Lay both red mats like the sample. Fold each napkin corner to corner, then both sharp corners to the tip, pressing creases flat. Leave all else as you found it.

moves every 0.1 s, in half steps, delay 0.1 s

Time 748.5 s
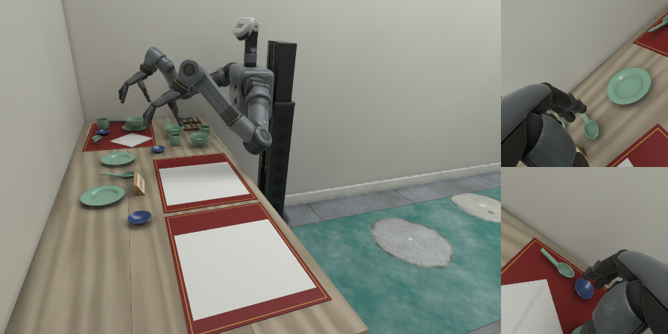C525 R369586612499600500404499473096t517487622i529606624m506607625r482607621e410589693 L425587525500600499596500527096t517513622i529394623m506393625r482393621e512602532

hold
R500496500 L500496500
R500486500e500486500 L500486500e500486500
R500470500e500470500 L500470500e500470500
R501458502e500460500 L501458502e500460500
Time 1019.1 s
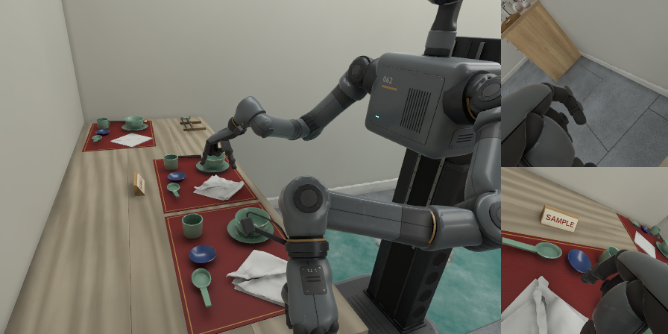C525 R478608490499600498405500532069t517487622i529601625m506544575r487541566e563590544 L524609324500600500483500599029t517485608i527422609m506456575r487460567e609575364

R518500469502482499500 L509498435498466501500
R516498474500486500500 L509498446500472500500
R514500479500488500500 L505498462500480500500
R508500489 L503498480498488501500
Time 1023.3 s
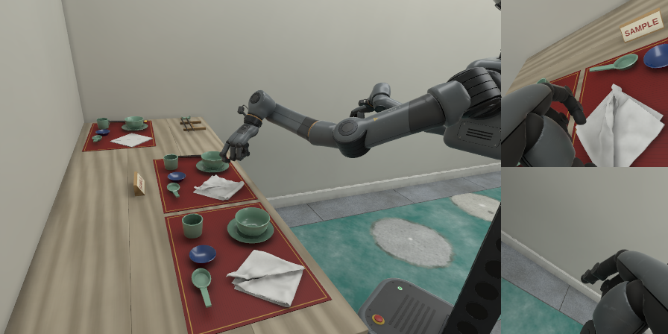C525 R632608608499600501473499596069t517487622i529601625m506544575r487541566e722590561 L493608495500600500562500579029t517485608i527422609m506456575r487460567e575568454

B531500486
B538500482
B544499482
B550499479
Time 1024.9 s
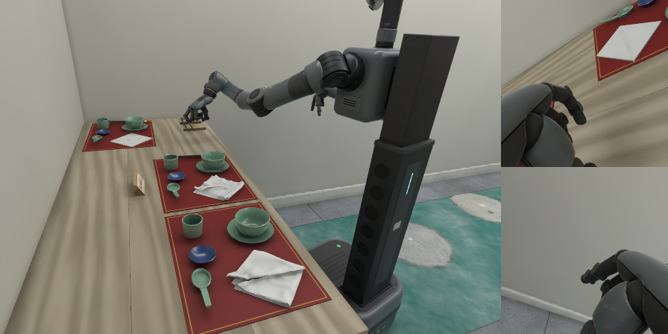C525 R599608691499600500493500600069t517487622i529601625m506544575r487541566e678590626 L440609610500600500577500564029t517485608i527422609m506456575r487460567e512568551

B559498484
R500500500 B554498486
B548499488
B543499490
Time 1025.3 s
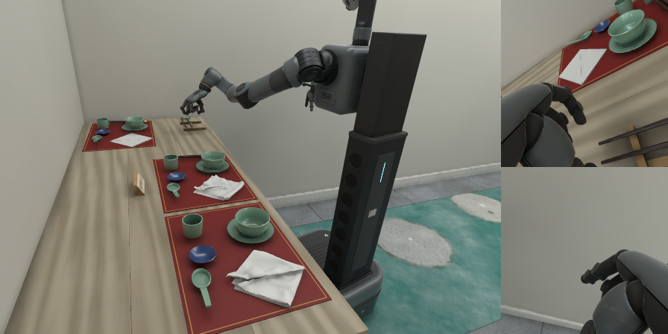C525 R594608714500600500499500600069t517487622i529601625m506544575r487541566e669590645 L430609642500600500580500560029t517485608i527422609m506456575r487460567e499568580

B536499491
B529499492
B522499495
B515499497
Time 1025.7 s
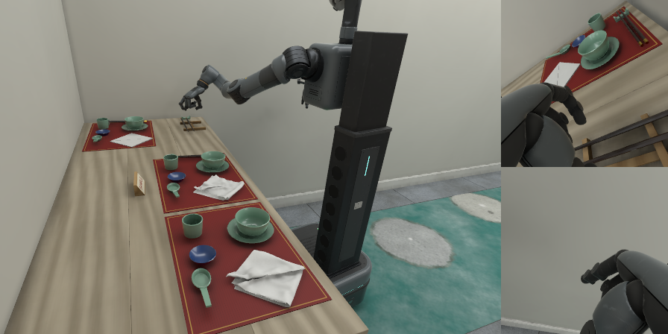C525 R591608729500600500502500600069t517487622i529601625m506544575r487541566e664590657 L424609661500600500582500557029t517485608i527422609m506456575r487460567e492568597

B507499499
hold
hold
hold
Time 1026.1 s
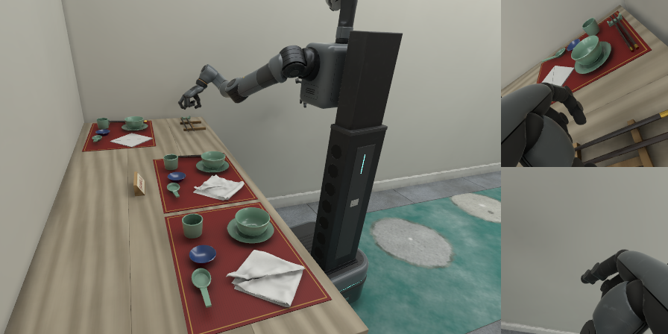C525 R589608732500600500502500600069t517487622i529601625m506544575r487541566e662590661 L423609665500600500582500557029t517485608i527422609m506456575r487460567e490568601

hold
hold
hold
hold
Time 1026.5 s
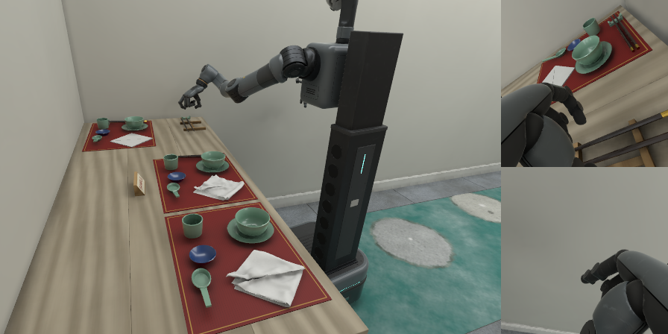C525 R589608732499600501502499600069t517487622i529601625m506544575r487541566e662590661 L423609665500600500582500557029t517485608i527422609m506456575r487460567e490568601

hold
hold
B500500500
hold
hold
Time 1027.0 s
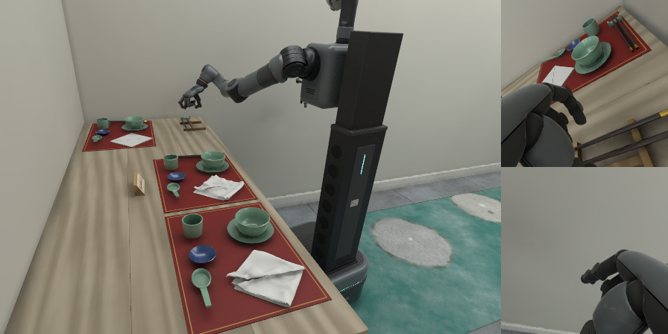C525 R590608732499600501502499600069t517487622i529601625m506544575r487541566e662590660 L423609665500600500582500557029t517485608i527422609m506456575r487460567e490568601

hold
L495510496
L488524490500498500500
L480544483
L476560479500498500500
L479570481500498500500
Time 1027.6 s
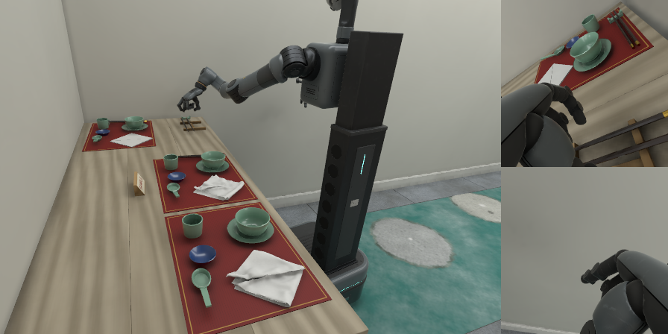C525 R590608732499600501502499600069t517487622i529601625m506544575r487541566e662590660 L421614663500600500582500558029t517485608i527422609m506456575r487460567e490569601

L487570488
L495554496
L499532498
L500514500
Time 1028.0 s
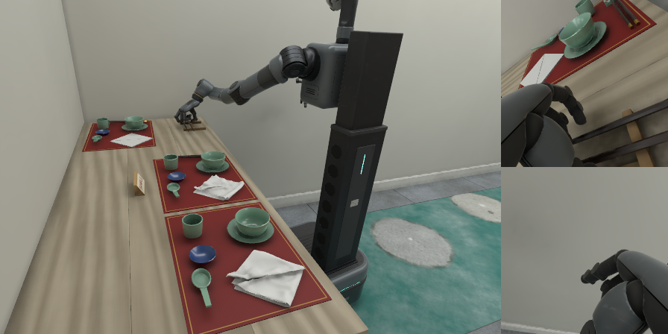C525 R589608732499600501502499600069t517487622i529601625m506544575r487541566e662590661 L418628660500600499581500558029t517485608i527422609m506456575r487460567e492571602

hold
L500500500
Lt500497499i500502500
Lt500495499i500505500
Lt500495500
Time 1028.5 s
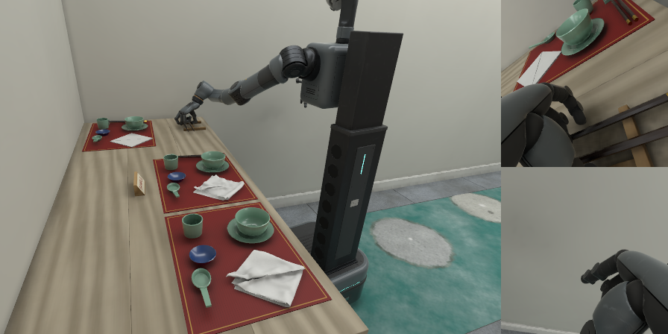C525 R589608732499600501502499600069t517487622i529601625m506544575r487541566e662590661 L418630660500600500581500558029t517485608i527423609m506456575r487460567e493571603

Lt500496500i500505500
L500500500500498500500t500497500i500505500
Li500505500
Lt500498500i500505500
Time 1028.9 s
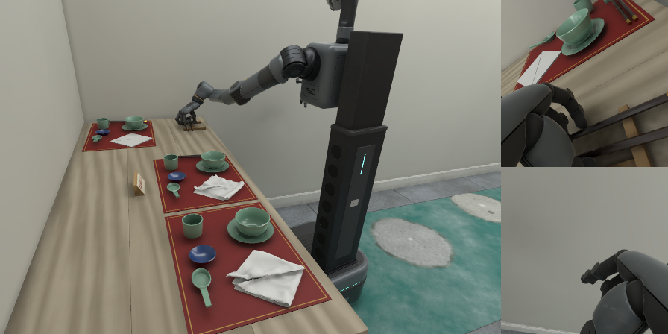C525 R589608732499600501502499600069t517487622i529601625m506544575r487541566e662590660 L418630660500600500581500559020t517479607i526429609m506456575r487460567e493571603

Lt500498500i500505500
Lt500497500i500505500
Lt500496500i500505500
Lt500496500i500505500
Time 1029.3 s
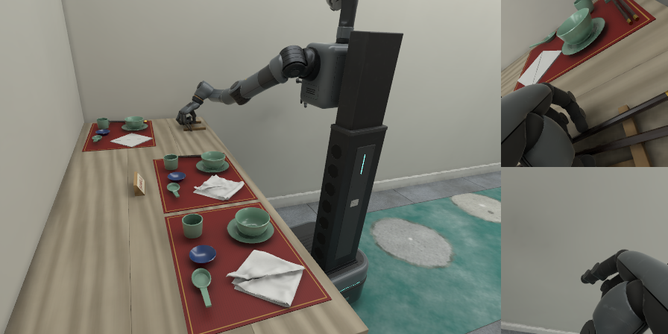C525 R590608732499600501502499600069t517487622i529601625m506544575r487541566e662590661 L418630660500600500581500559014t518477607i526435609m506456575r487460567e493571603

Lt500496500i500505500
Lt500496500i500505500
Li500505500
Lt500496500i500505500
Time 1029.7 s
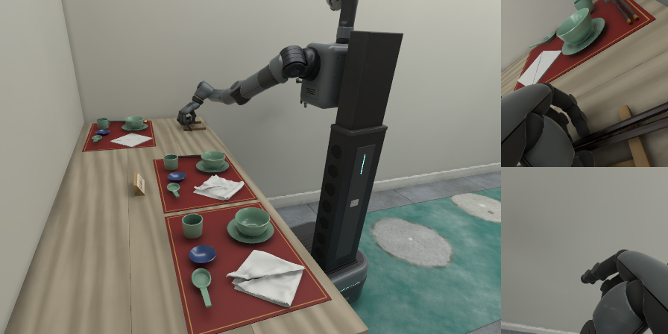C525 R590608732499600501502499600069t517487622i529601625m506544575r487541566e662590660 L418630660500600500581500559007t518472608i525441609m506456575r487460567e493571603

Lt500501500i500501500
Lt500499499i500502499m500500499r500500499
Lt501496498i500504497m500500497r500500497
Lt501494498
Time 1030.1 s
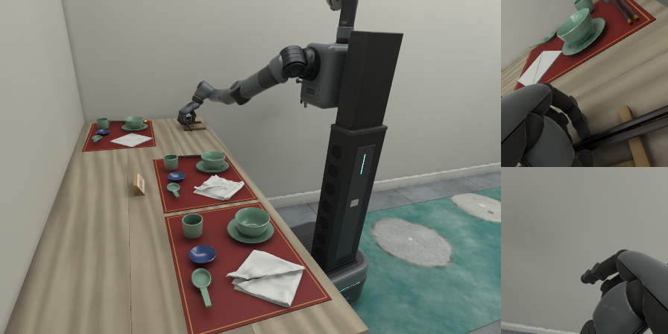C525 R590608732499600501502499600069t517487622i529601625m506544575r487541566e662590661 L418630660500600500581500559005t517471608i525443609m506456575r487460567e493571603

Lt501493498i500506497m500500497r500500497
Lt500494498m500500497r500500497
Lm500500497r500500497
Lm500500497r500500497
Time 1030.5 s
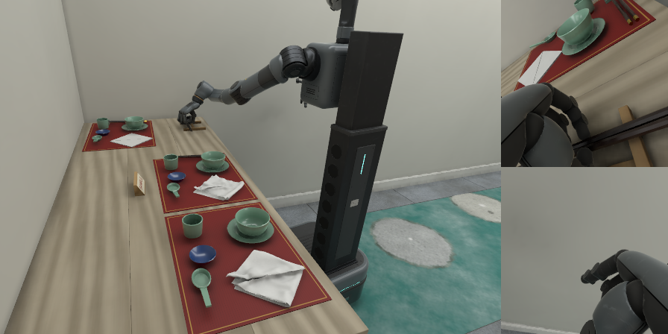C525 R590608732499600501502499600069t517487622i529601625m506544575r487541566e662590660 L418630660500600500581500559002t517469607i525444608m506456571r487460563e493571603

Lm500500497r500500497
Lm500500497
Lm500500497r500499497
Lm500500497
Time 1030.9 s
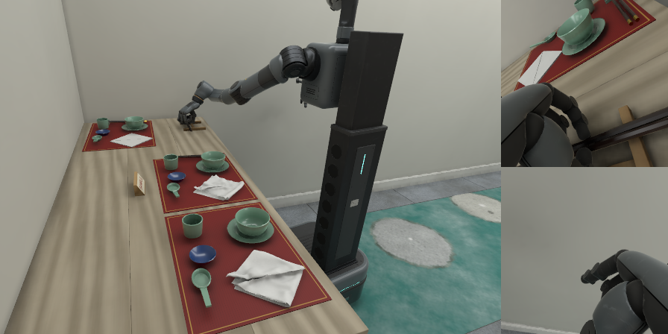C525 R590608732499600501502499600069t517487622i529601625m506544575r487541566e662590661 L418630660500600500581500559002t517469607i525444608m506456567r487460559e493571603

hold
Lm500499498r500499499
Lt501495499i499506497r500499499
Lr500499499
hold
Lr500499500
